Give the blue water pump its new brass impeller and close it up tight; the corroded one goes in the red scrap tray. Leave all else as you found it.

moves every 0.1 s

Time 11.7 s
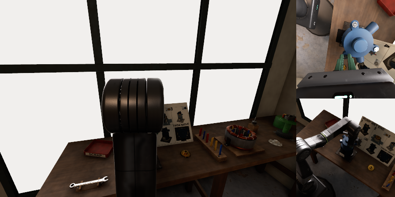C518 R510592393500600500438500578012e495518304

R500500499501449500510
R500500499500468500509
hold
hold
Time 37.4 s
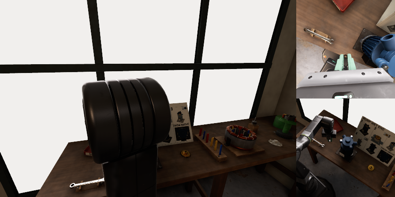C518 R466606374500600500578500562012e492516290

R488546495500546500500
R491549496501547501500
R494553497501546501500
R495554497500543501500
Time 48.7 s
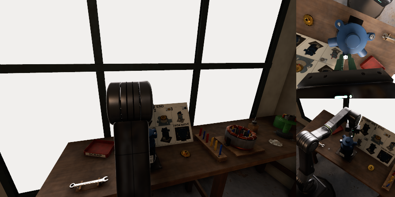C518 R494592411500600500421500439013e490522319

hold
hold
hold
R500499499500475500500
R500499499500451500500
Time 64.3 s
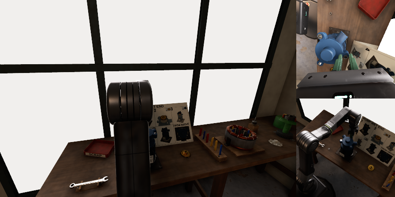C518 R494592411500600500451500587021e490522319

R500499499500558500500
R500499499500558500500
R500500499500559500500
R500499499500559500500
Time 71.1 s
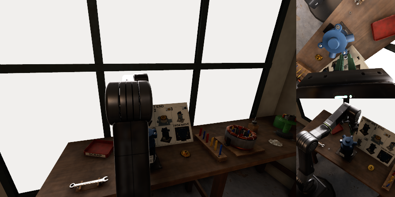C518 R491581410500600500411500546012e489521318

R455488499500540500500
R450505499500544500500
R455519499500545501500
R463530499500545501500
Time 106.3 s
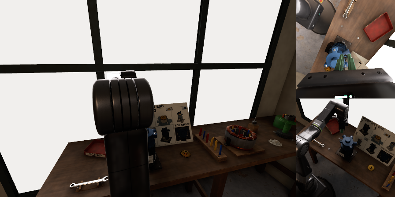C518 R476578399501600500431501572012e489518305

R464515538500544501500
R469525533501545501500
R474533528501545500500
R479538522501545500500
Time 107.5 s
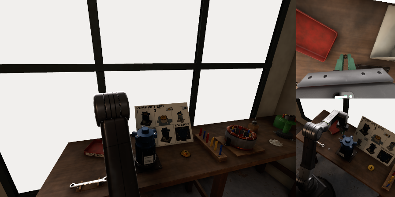C518 R455635421500600499593500537012e472534339

R500535500501521500500
R500524499501511500500
R500515499
R501507499
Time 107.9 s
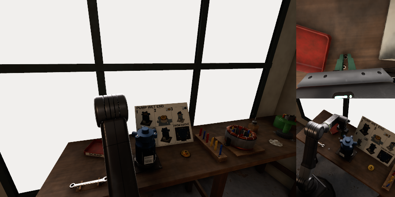C518 R455644421500600500597500524012e470537343

R501501499500500500500
hold
R500499500
R500499500500500500514
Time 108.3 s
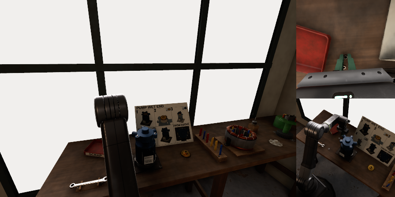C518 R455645421500600500597500524012e470537343

hold
hold
hold
hold
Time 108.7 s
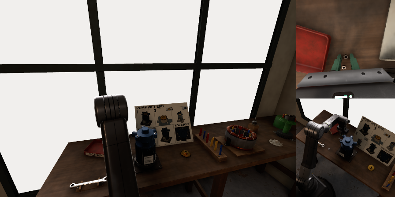C518 R455644421500600500597500523026e470537343

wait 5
R501500499
hold
hold
R501499500
hold
R500497499
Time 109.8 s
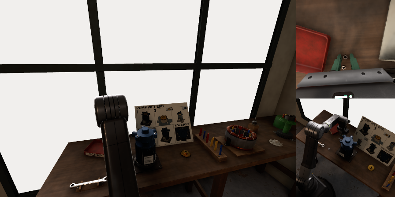C518 R456645421500600500597500523026e470537343

R500487499
R501474499500500500529
R502459498
R503447498
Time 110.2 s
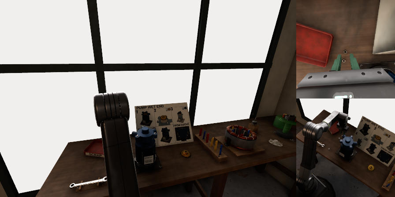C518 R456631421500600500597500524026e472534339

R505441497
R507440495
R511440493
R515441492
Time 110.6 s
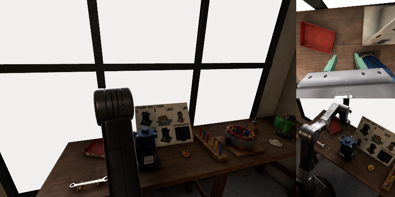C518 R460605419500600500597500523055e477528330

R520443489
R525446485
R532452480
R539460477
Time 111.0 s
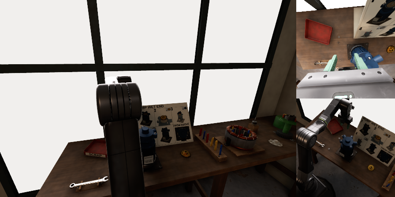C518 R471583412500600500597500524055e483523321

R545471474
R549482472
R548496472
R542509474
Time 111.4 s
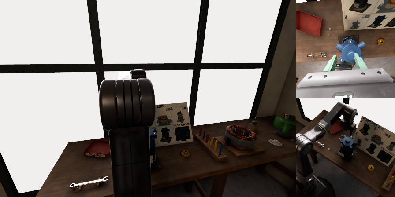C518 R491578400500600500597500523055e490519309

R527518483
R513520492
R504513498
hold
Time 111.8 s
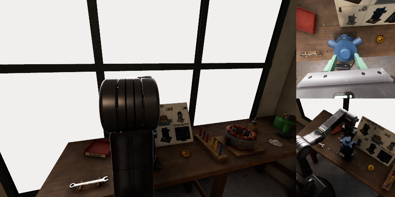C518 R497584397500600500597500523055e492518305

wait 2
R500500499
R500502499
R500508499
R499515500
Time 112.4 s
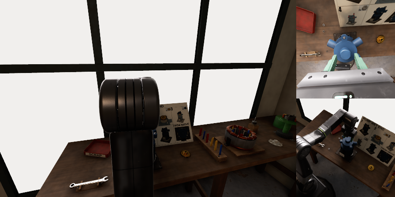C518 R497585397500600500597500523055e492518305

R499518500
R500517499
R500509499
hold
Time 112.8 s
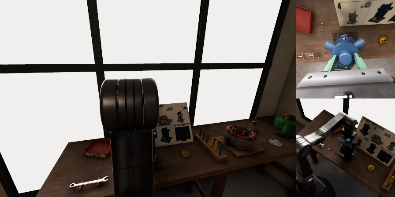C518 R497593397500600500597500523055e492518306

R500500499
R500500499501500500460
R500499499500500500460
R500499499500500500460
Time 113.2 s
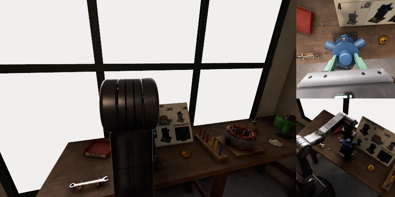C518 R497593397500600500597500524054e492518306

R500500500500500500460
R500500500500500500490
R500500499500500500490
R500500499500500500490
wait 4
R500493499
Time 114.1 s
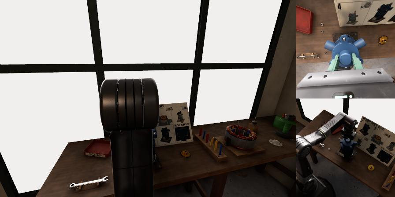C518 R497593397500600500597500523040e492518306

R500486499
R500481500
R498480499
R489474497
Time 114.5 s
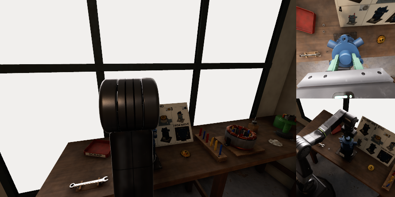C518 R496585397500600500597500523040e492518305

R477472495
R460481492
R447494490
R442506489
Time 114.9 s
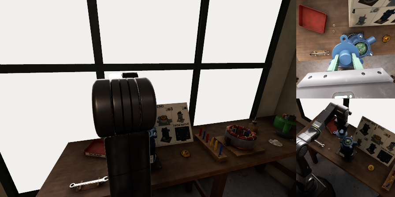C518 R477579394501600500597499523040e490518302

R444517489
R452530491
R460542492
R470551494
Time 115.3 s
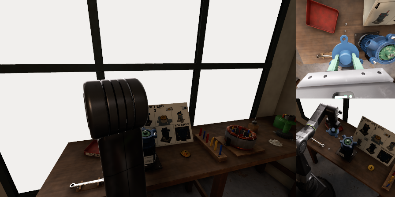C518 R458595390501600500597499524040e485518303

R477555495
R484557496
R489559497
R493559498
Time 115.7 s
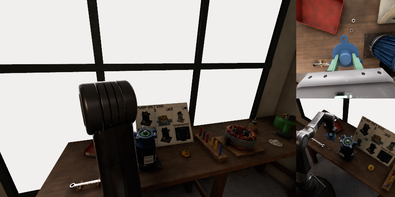C518 R451620389500600500597500524040e480520310

R496557498
R499548498
R500537499
R501525499
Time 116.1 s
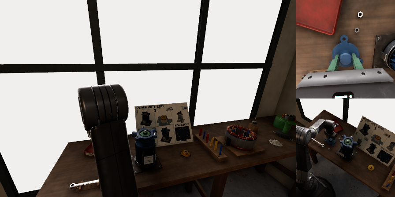C518 R450640389500600500597500523040e474524319

R501515499
R501506499
hold
hold
R501500499500500500515
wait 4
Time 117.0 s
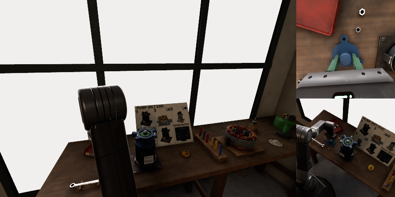C518 R450643389500600500597500523040e472525321

hold
hold
hold
hold
hold
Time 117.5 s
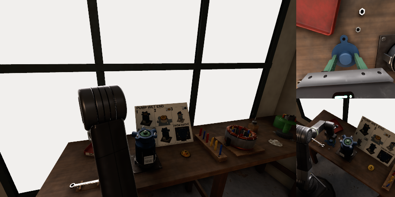C518 R450643389500600500597500523055e472525321

R501488500
R501474500500500500483
R502459499
R503450499
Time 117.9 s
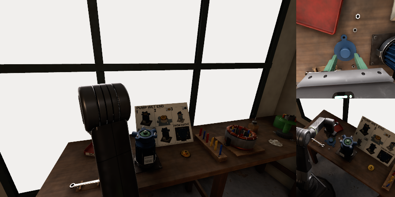C518 R450630389500600500597500523053e476523316

R507443500
R511441502500500500500
R518441503
R524443504
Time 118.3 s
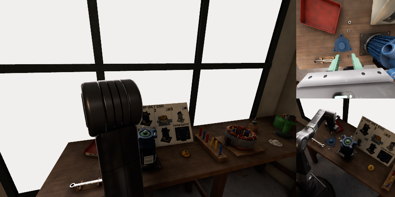C518 R456605390500600500597500523038e483519307

R534449505
R542457507
R550467509500501500500
R556477510
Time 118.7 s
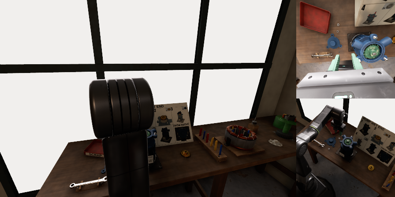C518 R475587393500600500597500523038e488518302

R557489509
R554498509
R540505507
R525510504
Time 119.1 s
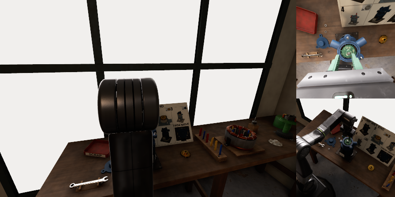C518 R495587397499600500597501523038e492518304

R511509501
hold
R500500500
hold
hold
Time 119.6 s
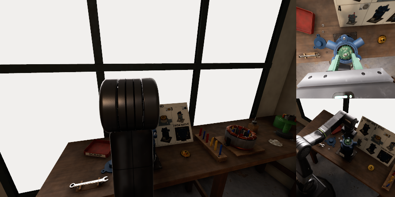C518 R497589397500600500597500523038e492518305

hold
R500506499
R500512499
R500514499
R500512500
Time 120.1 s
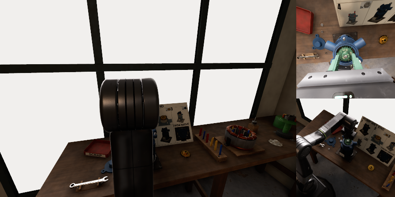C518 R497593397500600500597500523038e492518306

R500507499
R500503499
R500500499
R500499499500500500462
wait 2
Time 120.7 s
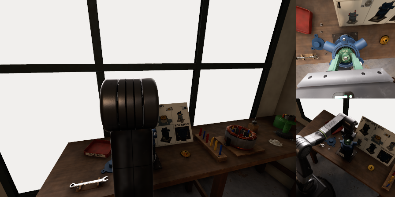C518 R497595397500600500597500523038e492518306

hold
hold
hold
hold
hold
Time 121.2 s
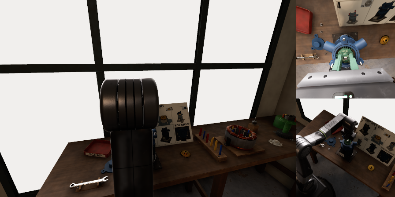C518 R497595397500600500597500523023e492518306

R500491500
R500483500
R499478500
R496478501
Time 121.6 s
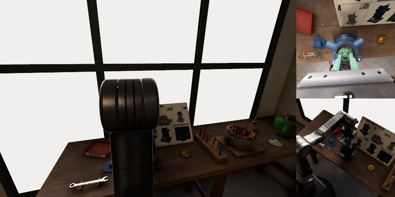C518 R496588397500600500597500523023e492518306

R482482505
R466488510500501500500
R451494515500502500500
R444498518500502500500
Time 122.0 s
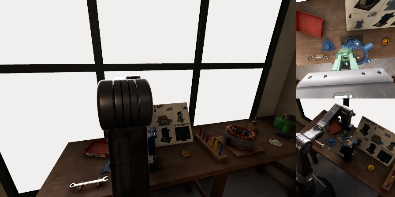C518 R480584403501600500598499521023e489519309

R441501519500502500500
R441504518500502501500
R441508518500502501500
R442512518501503501500
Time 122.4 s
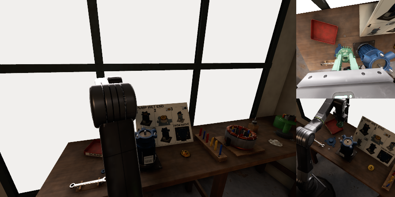C518 R455587411501600500598499518023e479523320

R443517518501503501500
R446522517
R449529516500502500500
R454536514500503500500
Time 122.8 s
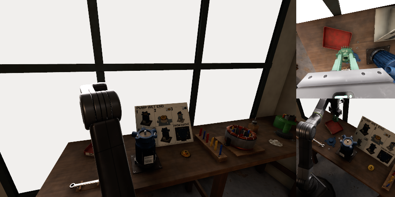C518 R431598418501600500599499514023e467531331

R461545512501503501500
R470550510501502501500
R480553507500502501500
R488552504
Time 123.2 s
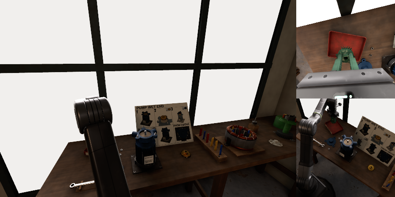C518 R419620422500600500599500511023e457539339

R495542501500501500500
R499528500
R501513500
hold
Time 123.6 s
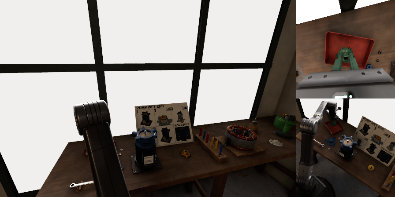C518 R418631423500600500599500510023e454543342

hold
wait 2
R501507499
R501515499
R501518499
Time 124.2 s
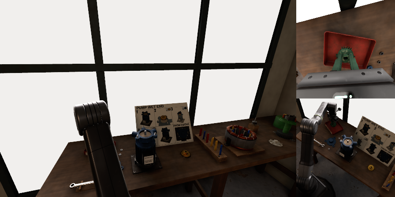C518 R418635423500600500599500510023e454544343

R501516499
R501513499
R501509500
R501504500
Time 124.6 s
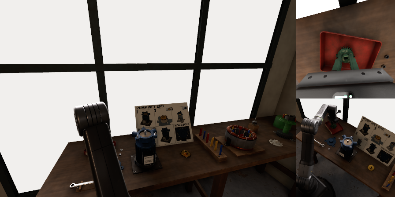C518 R418641423500600500599500510023e453545345

R501501499
hold
hold
R501500499500500500515
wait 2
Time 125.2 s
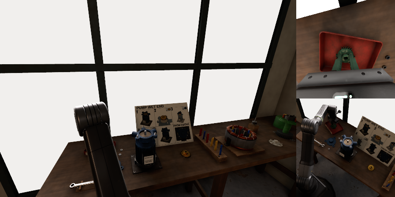C518 R418641423500600500599500510023e453545345

hold
hold
hold
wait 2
R501487499
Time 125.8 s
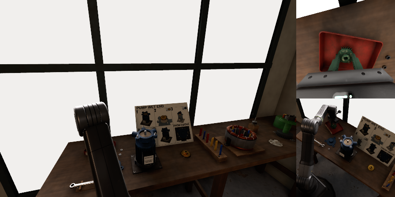C518 R418641423500600500599500510038e453546345

R501474499500500500503
R502462499
R505454499
R512447499500501500500
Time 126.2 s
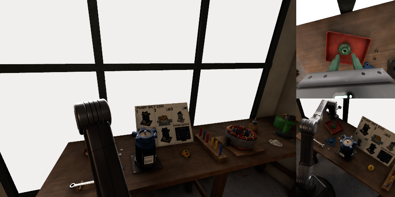C518 R420624422500600500600500510040e456541341

R520445498
R529448497500501500500
R536452496
R544459496500501500500
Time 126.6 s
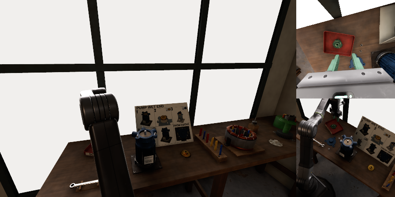C518 R433602421500600500600500509041e464534336

R549465496
R553472495
R556478495500501500500
R558483495
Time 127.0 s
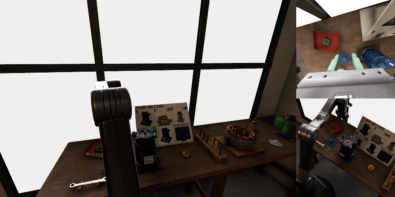C518 R456591420499600500600501507041e475528330

R559487495
R560490495500501499500
R560493495
R560496494500501500500
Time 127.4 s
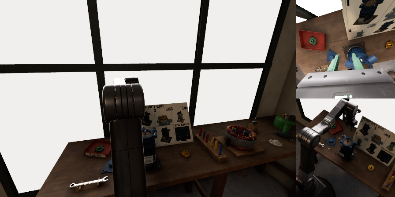C518 R482588418500600500600500506041e485525325

R560498494500501500500
R560500495500501499500
R559503495500501499500
R559505495
